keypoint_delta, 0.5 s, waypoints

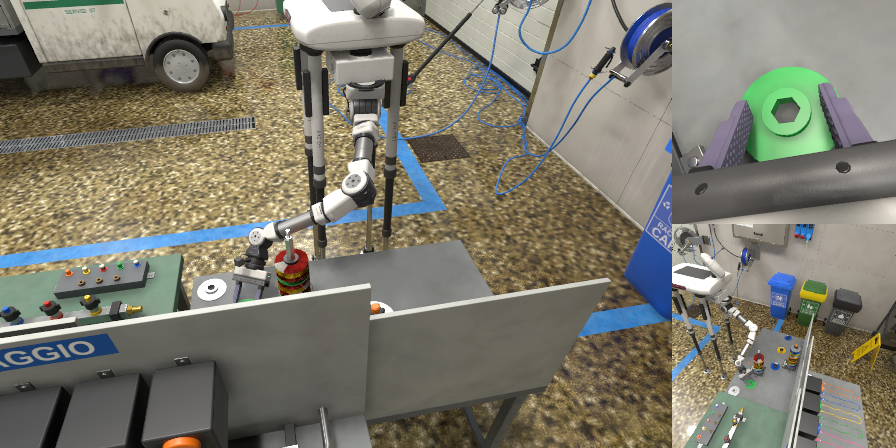R -311 1056 846, -21 62 -75, -96 0 27, 60. Base. Camera 1079, -1 65 76, 100 2 0

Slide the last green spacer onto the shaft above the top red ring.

R499501501476498506527498491 B500500500
